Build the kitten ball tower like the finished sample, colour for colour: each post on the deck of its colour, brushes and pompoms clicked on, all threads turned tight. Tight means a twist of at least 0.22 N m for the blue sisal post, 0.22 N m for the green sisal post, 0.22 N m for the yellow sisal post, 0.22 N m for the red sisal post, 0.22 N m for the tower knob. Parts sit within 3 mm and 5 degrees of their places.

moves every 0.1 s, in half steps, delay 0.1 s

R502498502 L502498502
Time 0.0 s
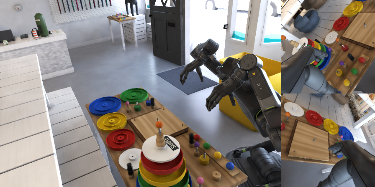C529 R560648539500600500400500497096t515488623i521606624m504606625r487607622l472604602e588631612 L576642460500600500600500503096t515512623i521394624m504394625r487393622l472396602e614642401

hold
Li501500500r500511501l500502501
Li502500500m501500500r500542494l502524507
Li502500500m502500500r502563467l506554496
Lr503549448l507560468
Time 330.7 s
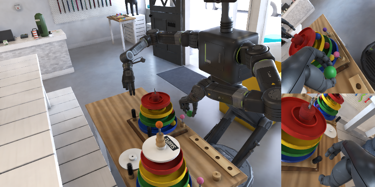C529 R468663553500600500502500400049t515515624i523579625m506579625r490541566l479539560e510601638 L543665494500600499552499414029t515477624i523433625m506432625r490458556l478459551e602613412

L437430591500466500500
L435432591500466500500e377474559
L437438591500466502500e384468566
L436438595500464502500
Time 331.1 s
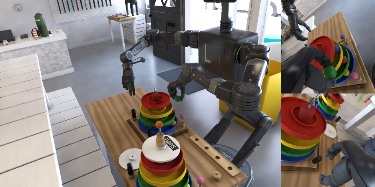C529 R468663553500600500502500400049t515515624i523579625m506579625r490541566l479539560e510601638 L531654511501600499568499427029t515477624i523433625m506432625r490458556l478459551e583610419

L434448595500464500500
L431456600502464500500
L437490591502466502500
L451536574500468502500
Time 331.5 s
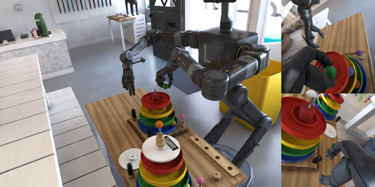C529 R468663554500600500502500400049t515515624i523579625m506579625r490541566l479539560e510601638 L515644533501600500586499448029t515477624i524433625m506432625r490458556l478459551e556604444

L470562546500474502500
L487560521500480502500e484530535
L498540502
L504518497500496500500
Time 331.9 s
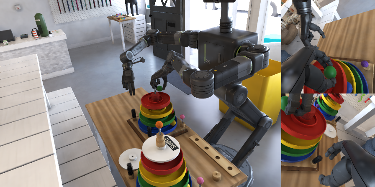C529 R468663554500600500502500400049t515515624i523579625m506579625r490541566l479539560e510601638 L511655539500600499592500461029t515477624i524433625m506432625r490458556l478459551e552609452

hold
hold
hold
hold
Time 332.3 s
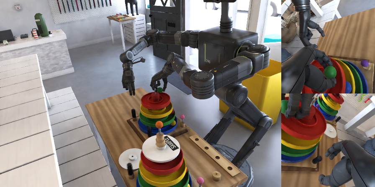C529 R468663553500600500503500400049t515515624i523579625m506579625r490541566l479539560e510601638 L511656539500600499592499462029t515477624i524433625m506432625r490458556l478459551e552610452

hold
L504498497
hold
hold
L504498499
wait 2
L502508500
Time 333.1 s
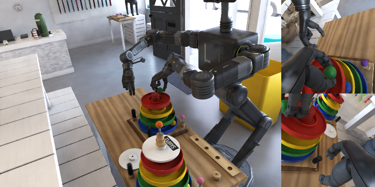C529 R468663554500600500502500400049t515515624i523579625m506579625r490541566l479539560e510601638 L511656539500600499592499461029t515477624i524433625m506432625r490458556l478459551e552610452

L500520502
L501526504
L502524502
L504514499
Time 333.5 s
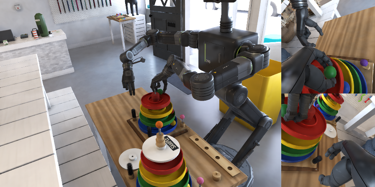C529 R468663554500600500502500400049t515515624i523579625m506579625r490541566l479539560e510601638 L511660540501600499592499462029t515477624i524433625m506432625r490458556l478459551e552612453

hold
hold
hold
Lt501492498i500504499m500504499
L502502500500498500500t500501500i500501500m500501500
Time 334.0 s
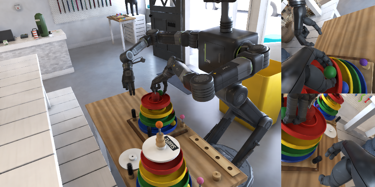C529 R468663554500600500502500400049t515515624i523579625m506579625r490541566l479539560e510601638 L511661540500600500592500461030t515477624i524433625m506432625r490458556l478459551e552613453

Li500499500m500499500
Lt500501500i500498500m500498500
Lt500501500i500497500m500497500
L504494497t500502500i500497500m500497500
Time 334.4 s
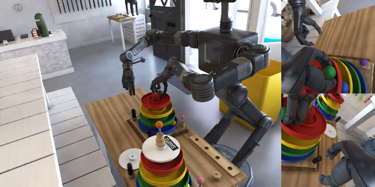C529 R468663553500600500502500400049t515515624i523579625m506579625r490541566l479539560e510601638 L511662540500600499593499462033t515479624i524431625m506430625r490458556l478459551e552613453

L504478497t500507500i500491500m500492500r500500503l500500502
L502456498500498500500t500507500i500491500m500492500r500501504l500501503
L496420491500494500500r500502507l501502506
L490400477500490500500l500501503e498438490
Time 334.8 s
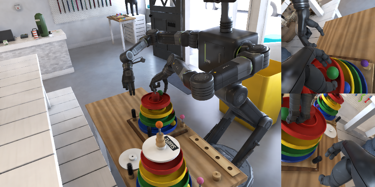C529 R468663553500600500502500400049t515515624i523579625m506579625r490541566l479539560e510601638 L510654539500600500593499464050t515486624i524421625m506421625r490459561l478460554e552609453

L471418440500488500500m500499500r500500504l500500502
L452456405500486500500r500500502l500500502
L440498383500484500500r500500502
L437526379500484500500
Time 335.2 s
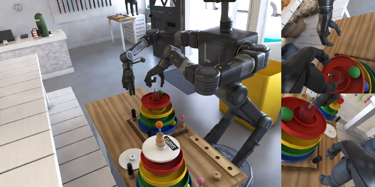C529 R468663553500600500502500400049t515515624i523579625m506579625r490541566l479539560e510601638 L501643523500600500596500473051t515487624i524421625m506420625r490460565l478460558e557603443

L440544383500486500500r500500501l501500501e538524452
L441552387500486502500e535524459
L443554390500484502500l500500501
L443560390500484500500
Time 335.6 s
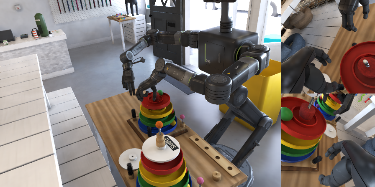C529 R468663553500600500502500400049t515515624i523579625m506579625r490541566l479539560e510601638 L490652502500600500598500482051t515487624i524421625m506420625r490460566l479460558e563607436

L443564390498484500500l500501501
L446568394498486502500
L446570396500486502500
L447576398500484502500e499530508
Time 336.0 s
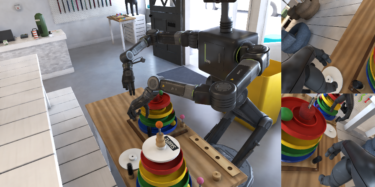C529 R468663553500600500502500400049t515515624i523579625m506579625r490541566l479539560e510601638 L478666480501600500600499492051t515487624i524421625m506420625r490460566l478461560e567614432

L450586405500484502500e493532518
L456594416498486502500
L465606431498486502500
L475608454500486502500
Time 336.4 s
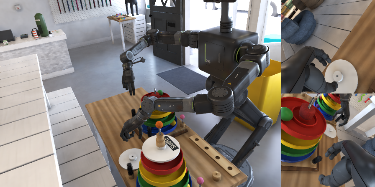C529 R468663553500600500502500400049t515515624i523579625m506579625r490541566l479539560e510601638 L468684461501600500600499503051t515487624i524421625m506420625r490460566l478461560e566621435

L487586476500490502500
L497556492498494500500
L500526500
L502508502500498502500
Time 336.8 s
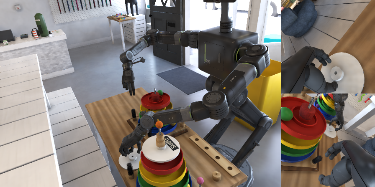C529 R468663553500600500502500400049t515515624i523579625m506579625r490541566l479539560e510601638 L466700456501600499600499509051t515487624i524421625m506420625r490460566l478461560e564629442

L502498500
hold
hold
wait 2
L502496502
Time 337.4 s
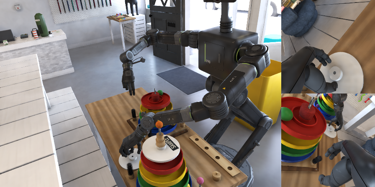C529 R468663554500600500502500400049t515515624i523579625m506579625r490541566l479539560e510601638 L466701456500600500600500510051t515487624i524421625m506420625r490460566l478461560e564630443

hold
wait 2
L500512500
L500526500
L502534502
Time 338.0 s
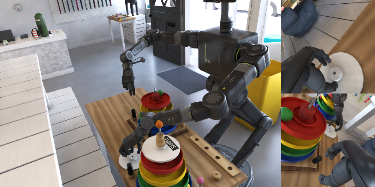C529 R468663553500600500502500400049t515515624i523579625m506579625r490541566l479539560e510601638 L465702457500600500600500510051t515487624i524421625m506420625r490460566l478461560e564632445

L502530502
L502520500
L502506500
L504500499
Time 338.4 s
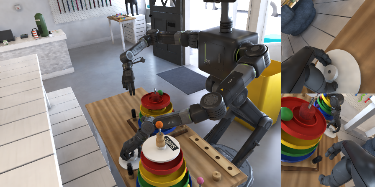C529 R468663554500600500502500400049t515515624i523579625m506579625r490541566l479539560e510601638 L465708457500600500600500510051t515487624i524421625m506421625r490460566l478461560e563634447

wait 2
L504498499500502500500t500495500i500505500m500505500
L504496499500504500500
L502496500500504500500t500495500i500505500m500505500
L502496500500504500500t500496500i500505500m500505500
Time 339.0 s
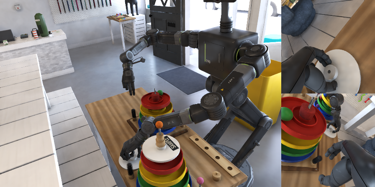C529 R468663554500600500502500400049t515515624i523579625m506579625r490541566l479539560e510601638 L466708457500600500600500508043t515483624i524425625m506425625r490460566l478461560e563634447

L502496500500504500500t500496500i500505500m500505500
L502496498500504500500t500496500i500505500m500505500
Lt500496500i500505500m500505500
L502498500500502500500t500499500i500501500m501500500
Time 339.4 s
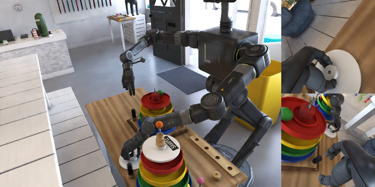C529 R468663553500600500502500400049t515515624i523579625m506579625r490541566l479539560e510601638 L465708457500600500600500506035t515480625i524430626m506430625r490460566l478461560e563634447

Lt501491498i499503499m500503498r500500499l500500499
Lt501482496i499507498m500507497r500500497l501500497
Lt502478494i499510497m499510496
L502488500r500500497l501499497e499488494
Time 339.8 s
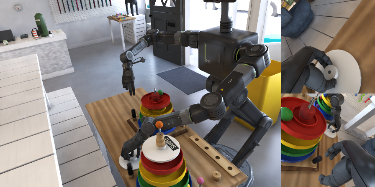C529 R468663553500600500502500400049t515515624i523579625m506579625r490541566l479539560e510601638 L465708457500600500600500505033t515478624i524431625m506430625r490460565l479461558e563634447

L502470502500504500500t502479495i498511498m500511497r500500497l501499497
L505440503500510500500r500500497
L510408510500518500500i498512497r500500497l500500498
L516386523500522500500
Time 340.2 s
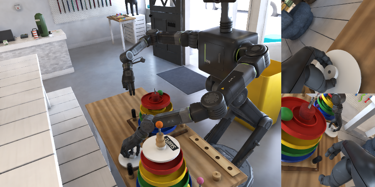C529 R468663553500600500502500400049t515515624i523579625m506579625r490541566l479539560e510601638 L466702457501600499600499502032t515477624i523431626m506431625r490460561l479460555e564630444

L524376540500526500500i499511497r500499497l500500498e514444457
L533382557502528500500e514444463
L539390566502528500500e511448470
L544398573502528500500t501478494r500499499l500499499
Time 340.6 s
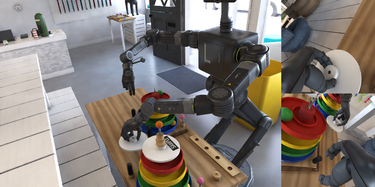C529 R468663553500600500502500400049t515515624i523579625m506579625r490541566l479539560e510601638 L470679465500600499599500485032t515478624i524431625m506431625r490459558l479460552e567620435

L547400577500530500500
L548402583500530500500
L548404587500528498500t502478494r499499499l500499499
L551408588502528498500
